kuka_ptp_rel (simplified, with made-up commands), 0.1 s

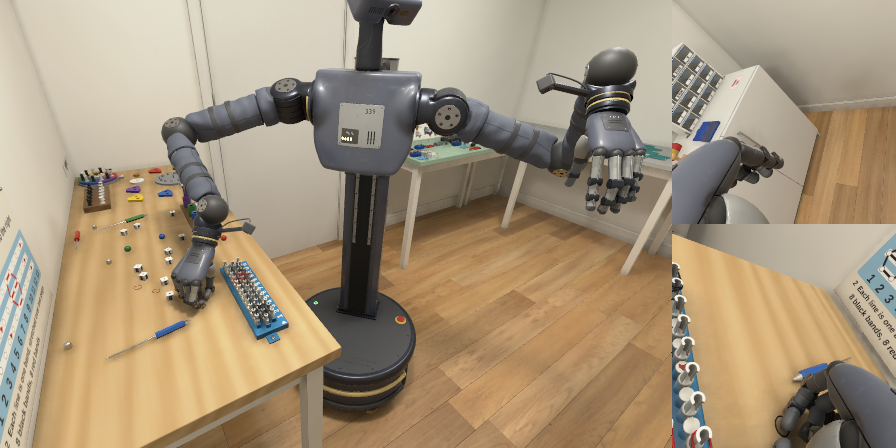R joints 60 61 -92 108 24 -47 73, 532 -274 -2, 7 1 -100, 100 4 7, 0, tips 17 36 106, 19 58 108, 7 43 74, -10 40 66, -21 39 60. L joints -7 70 48 121 79 -99 16, 390 459 320, 0 0 -100, -100 0 0, 96, tips 15 12 123, 21 -106 124, 4 -106 125, -13 -107 122, -28 -104 102. Torso joints 657. Base. Camera 1032 163 530, -86 -21 -47, -25 97 3

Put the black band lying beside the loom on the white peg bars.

R: PTP_REL {A1 -0.12, A2 -0.12, A3 0.00, A4 -0.27, A5 -0.08, A6 0.17, A7 0.01}
L: PTP_REL {A1 0.00, A2 0.05, A3 -0.07, A4 -0.04, A5 0.00, A6 0.06, A7 0.02}
